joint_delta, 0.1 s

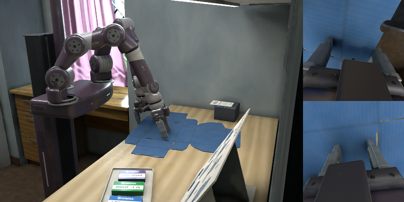R joints -21 32 32 91 -36 9 51, 496 -47 18, 32 2 -95, 7 -100 0, 60. L joints -27 19 43 102 -39 14 -24, 371 68 10, 14 10 -98, -99 -1 -14, 91. Torso joints 683. Base. Camera 797 -1186 535, -29 91 -30, 95 30 -2

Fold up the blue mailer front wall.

R502511501497502498498501 L504504464519532510463489 B500500500
